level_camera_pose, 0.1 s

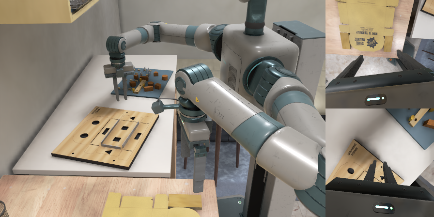R -212 681 1293, 0 100 0, 96 0 28, 26. L 63 554 633, 0 100 0, -16 0 99, 128. Base. Camera 761, -1 50 87, 100 3 0
R447670573500600500596500528026 L516638408500600500484500599128 B500500500

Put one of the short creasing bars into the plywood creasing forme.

R450670590500600500598500519026 L516639408
